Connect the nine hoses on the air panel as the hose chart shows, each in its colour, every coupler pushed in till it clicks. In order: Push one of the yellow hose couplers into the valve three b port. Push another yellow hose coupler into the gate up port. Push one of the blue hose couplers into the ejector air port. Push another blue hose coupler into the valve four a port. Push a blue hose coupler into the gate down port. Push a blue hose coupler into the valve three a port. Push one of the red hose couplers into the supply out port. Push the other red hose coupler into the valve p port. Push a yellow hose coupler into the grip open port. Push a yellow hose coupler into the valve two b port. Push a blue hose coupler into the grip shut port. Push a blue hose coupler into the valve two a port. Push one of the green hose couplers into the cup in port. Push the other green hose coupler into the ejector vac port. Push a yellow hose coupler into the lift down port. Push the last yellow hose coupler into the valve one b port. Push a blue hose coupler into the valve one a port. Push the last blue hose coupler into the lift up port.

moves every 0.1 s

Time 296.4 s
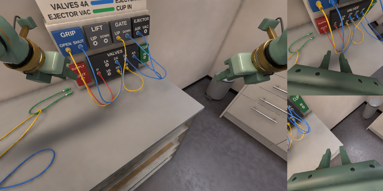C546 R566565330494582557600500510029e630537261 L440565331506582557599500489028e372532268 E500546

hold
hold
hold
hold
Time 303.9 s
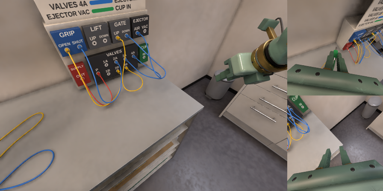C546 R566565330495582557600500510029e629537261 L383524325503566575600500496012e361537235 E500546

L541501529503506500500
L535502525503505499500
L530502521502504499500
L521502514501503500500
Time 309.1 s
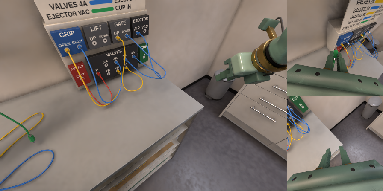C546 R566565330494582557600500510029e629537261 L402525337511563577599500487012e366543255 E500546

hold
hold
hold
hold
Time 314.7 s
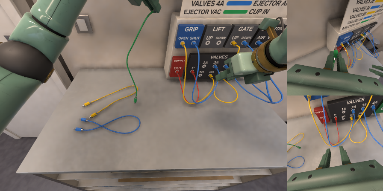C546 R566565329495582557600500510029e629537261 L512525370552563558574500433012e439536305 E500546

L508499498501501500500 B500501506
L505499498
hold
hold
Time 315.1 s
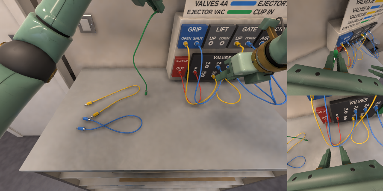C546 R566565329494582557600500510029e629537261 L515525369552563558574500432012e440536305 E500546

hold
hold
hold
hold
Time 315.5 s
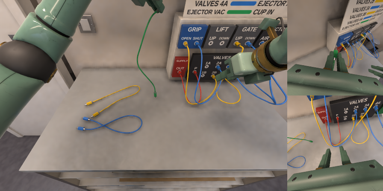C546 R566565330494582557600500510029e629537261 L515525369552563558574500432012e440536305 E500546

L499500500501491499500
L499500501502481499500
L499500502502476499500
L498500502502474499500
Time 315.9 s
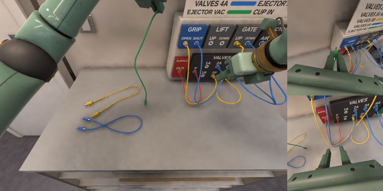C546 R566565330494582557600500510029e629537261 L514526370538561570588500452012e442535305 E500546

L497501501502475499500
L497500500502477499500
L497500500502480500500
L498500499502483500500
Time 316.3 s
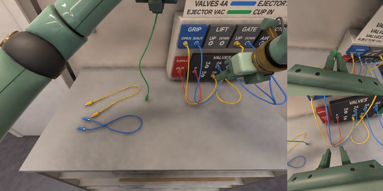C546 R566565330495582557600500510029e629537261 L513526371512558580599500485012e449532304 E500546

L498500499502487500500
L499501499501491500500
L499502500
L500504499
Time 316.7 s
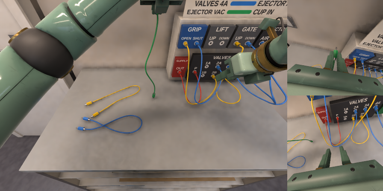C546 R566565330494582557600500510029e629537261 L513527371501557582600500499012e453531303 E500546

L500505499
L500505500
L500505499
L500505499
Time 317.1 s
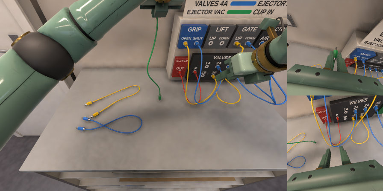C546 R566565330494582557600500510029e629537261 L513529371501557582600500499012e452532304 E500546

L499505499
L499504500
L500504500
L500504499
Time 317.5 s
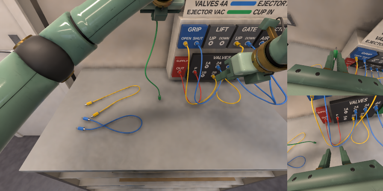C546 R566565330494582557600500510029e629537261 L513532371501557582600500499012e452534304 E500546

L500504499
L499504499
L499504499
L500504500
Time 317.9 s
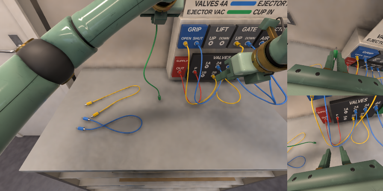C546 R566565330494582557600500510029e629537261 L512534371501557582600500499012e451536304 E500546

hold
hold
hold
hold
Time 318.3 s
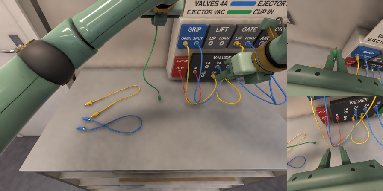C546 R566565330494582557600500510029e629537261 L513535371501557582600500499012e451536304 E500546

L499514489498499500500
L499530479497498499500
L498541473496498500500e490526502
L497546470494498500500e490527500
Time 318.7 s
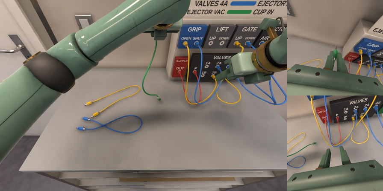C546 R566564329494582557600500510029e629537261 L512546363500560580600500501012e448543305 E500546

L494549470494499500500e487530499
L489550472494499500500
L482552476493499500500
L476549482493500500500
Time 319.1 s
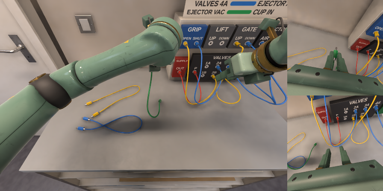C546 R566565330494582557600500510029e629537261 L507567352499566575600500502012e441557304 E500546

L469547486493501500500
L464544490493501500500
L459542495493502500500
L457539499494502501500
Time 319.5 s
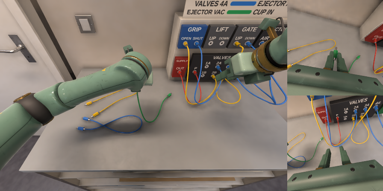C546 R566565330494582557600500510029e629537261 L492587348501574568600499500012e423570299 E500546

L457536500494502501500
L457535500494503500500
L460532501495503500500
L463530501495502500500
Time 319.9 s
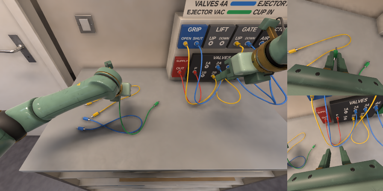C546 R566565330494582557600500510029e630537261 L473603348503579561600500495012e406576290 E500546

L468526500496501500500
L475519500497501500500
L485511500
hold
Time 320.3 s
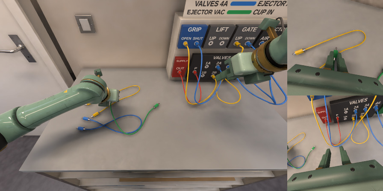C546 R566565330494582557600500510029e630537261 L462612349504582557600500494012e397578283 E500546

hold
hold
hold
hold
hold
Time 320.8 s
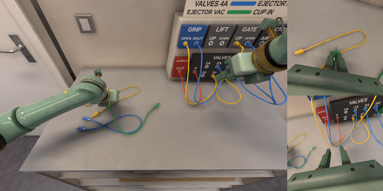C546 R566565330494582557600500510029e629537261 L462612349504582557600500494012e397578283 E500546

R485501504500506500503
R468502508500511500500
R456503512500515500500
R452503513500517500500
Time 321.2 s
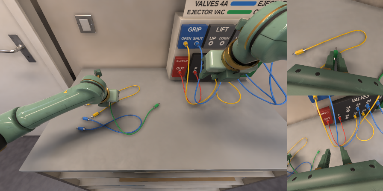C546 R552566334505582556600500492032e620533275 L462612349504582557600500494012e397578283 E500546

R450504512501518500500
R450507512501518500500
R454516511500516500500
R457527510500515500500
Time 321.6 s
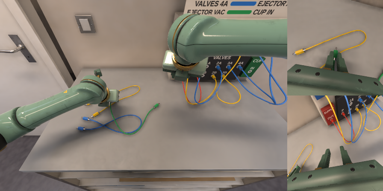C546 R531572339520582553594499466032e594524294 L462612349504582557600500494012e397578283 E500546

R464536508501513500500
R471542506501510500500
R478545504500507501500
R483546503500506501500e477531509
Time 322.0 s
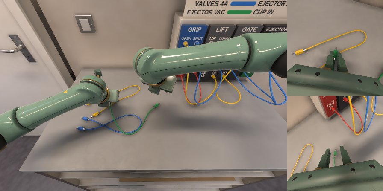C546 R518590342528582550588499452032e575530302 L462612349504582557600500494012e397578283 E500546

R490543502500504501500
R494538501
R497531500500500501500
R499525499
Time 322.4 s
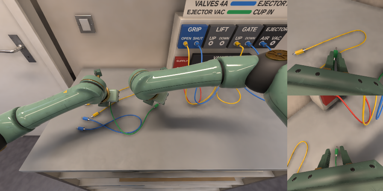C546 R516606343529582550586500449032e569542304 L462612349504582557600500494012e397578283 E500546

R500514499
hold
hold
hold
hold
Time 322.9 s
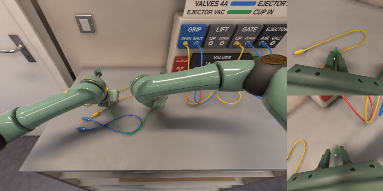C546 R516608343529582550586500450032e569544304 L462612349504582557600500494012e397578283 E500546

R500508499502501499500
R499515499504501497500
R499517499504500497500
R499515499503500499500
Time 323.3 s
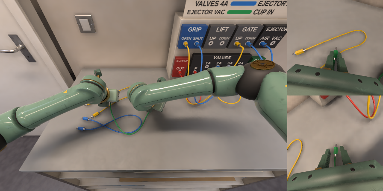C546 R516614343532578553586500449032e567547304 L462612349504582557600500494012e397578283 E500546

R500513499
R500510499501500500500
hold
hold
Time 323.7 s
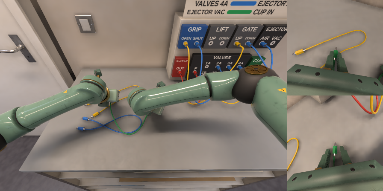C546 R515618343532578554586500449032e566550304 L462612349504582557600500494012e397578283 E500546

hold
R500500500500500500469
hold
hold
hold
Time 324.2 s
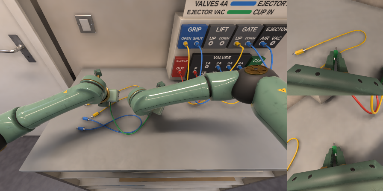C546 R515618343532578554586500449012e566551304 L462612349504582557600500494012e397578283 E500546

R500490499500497500500 L500492499
R499474500500492500500 L500478499
R500460500500487500500 L501465498
R502452498500484500500 L502458495500501500500e499476512
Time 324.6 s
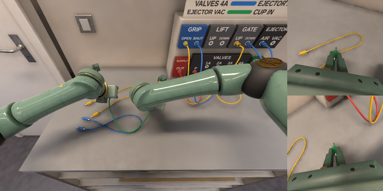C546 R515608343526578557591500459012e571545303 L462603348504582558600500494012e397574285 E500546

R505449496499484500500 L504455492
R510449492499485500500 L506454488
R515451489498485500500 L508455484499501500500
R519452487498486500500 L510458480499502501500
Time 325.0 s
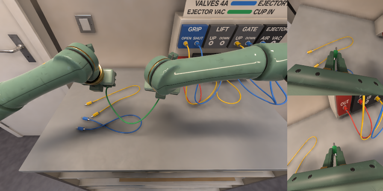C546 R519586340511579561598500482012e585533299 L465583343505582557600499492012e397561290 E500546

R521457485498487500500 L511462478500502501500
R522462485497487500500 L510467479500502500500
R521468486497488500500 L509471480
R519475487497490499500 L508476482499501500500
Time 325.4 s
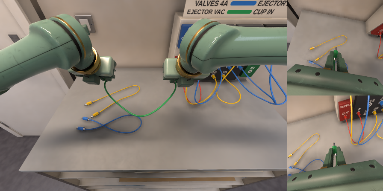C546 R528569333498581559600500502012e601526290 L469569334506582558599500490012e398548294 E500546

R514483490498492499500 L506483488
R506492495 L503492495500501500500
hold
hold
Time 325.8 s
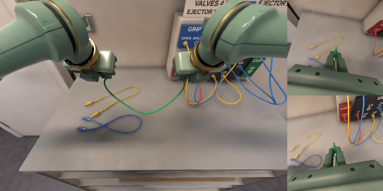C546 R532564331495582557600500509012e606525287 L470564331507582557599500488012e398543294 E500546

hold
hold
L500500499
hold
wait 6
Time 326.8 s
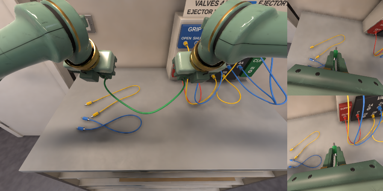C546 R532564331495582557600500509012e606525287 L470564331507582557599500488012e398543294 E500546

B500499500
B500494500
B500487500
B500481500
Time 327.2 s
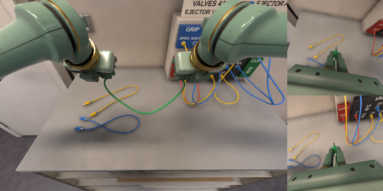C546 R532564331495582557600500509012e605525287 L470564331507582557599500488012e398543294 E500546

B501475500
B501469501
B500464501
B500458500
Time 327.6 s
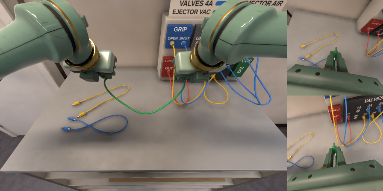C546 R532564331495582557600500509012e604525287 L470564331507582557599500488012e396543294 E500546

B501452500
B501448500
B501445500
B501442501
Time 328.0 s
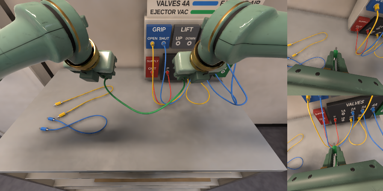C546 R532564331495582557600500509012e603525287 L470564331507582557599500488012e395543294 E500546

B501439501
B501437500
B501436500
B501435500
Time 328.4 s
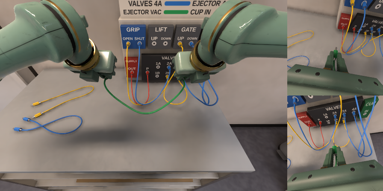C546 R532564331495582557600500509012e602525287 L470564331507582557599500488012e395543294 E500546

B501435501
B501436501
B501437500
B501440500
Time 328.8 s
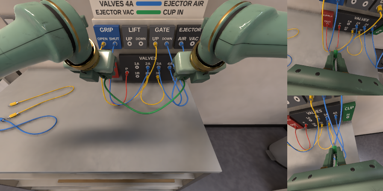C546 R532564331495582557600500509012e606525287 L470564331507582557599500488012e398543294 E500546

B501442500
B501445500
B501449501
B501454501
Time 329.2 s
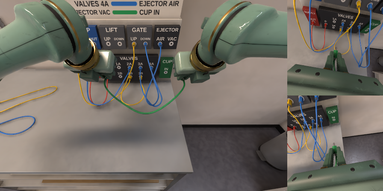C546 R532564331495582557600500509012e603525287 L470564331507582557599500488012e395543294 E500546

B501459500
B500464500
B500470500
B501476500
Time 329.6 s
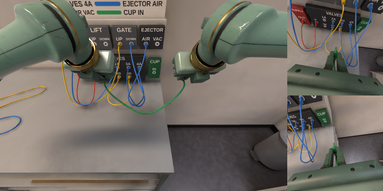C546 R532564331495582557600500509012e604525287 L470564331507582557599500488012e397543294 E500546

B500482500
R499500500 B500489500
hold
hold
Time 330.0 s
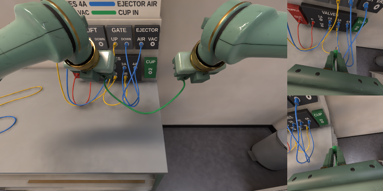C546 R532564331495582557600500509012e606525287 L470564331507582557599500488012e398543294 E500546

hold
hold
hold
hold
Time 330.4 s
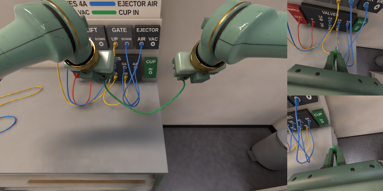C546 R532564331495582557600500509012e606525287 L470564331507582557599500488012e398543294 E500546

hold
hold
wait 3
R506500504 L514498507500499500500
R512500510 L529497515500498500500
